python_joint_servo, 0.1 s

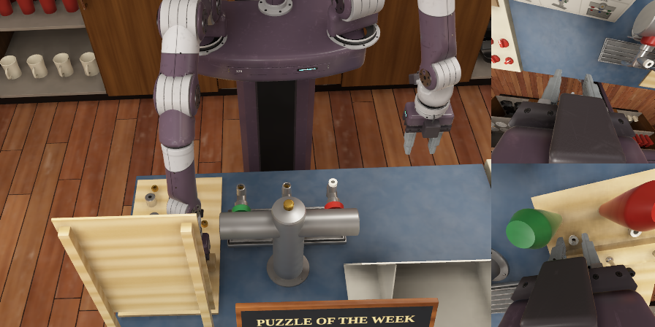R joints 6 70 41 53 26 3 -32, 506 -229 29, 23 0 -97, 0 -100 0, 33. L joints 23 16 28 113 -1 24 -23, 352 315 317, -1 0 -100, -1 -100 0, 44. Torso joints 839. Base. Camera 1235 -33 1326, -64 -4 -76, 0 100 -5
right.servo_j([0.103, 1.220, 0.717, 0.920, 0.455, 0.055, -0.556])
right.gripper.move(0.033)
left.servo_j([0.406, 0.279, 0.481, 1.973, -0.010, 0.413, -0.409])
left.gripper.move(0.044)
torso.move(0.839)
base.move(0.000, 0.000, 0.000)

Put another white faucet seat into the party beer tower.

right.servo_j([0.102, 1.256, 0.708, 0.892, 0.456, 0.054, -0.555])
